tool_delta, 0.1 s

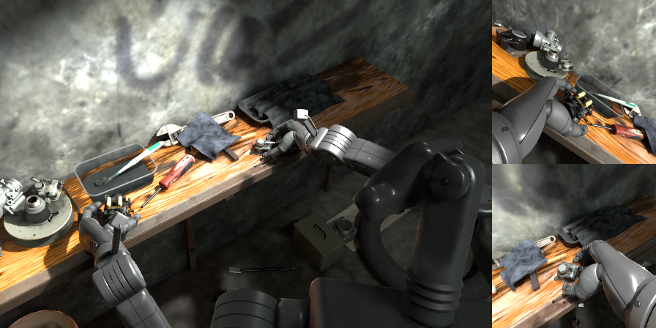R 84 816 897, -73 67 11, 15 0 99, 34, tips 15 13 125, 15 81 125, 6 43 73, -10 40 65, -22 40 58. L -252 798 651, 23 41 88, 97 0 -25, 74, tips 15 -2 124, 23 -91 125, 7 -91 125, -10 -41 64, -22 -40 58. Camera 1453, 2 70 71, 100 -3 0

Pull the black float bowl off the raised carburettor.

R500500482500500500499t500500500i500500500m500500500r500500501l500500500 L499496485500500500501t500500500i500499500m500500500r500500501l500500501
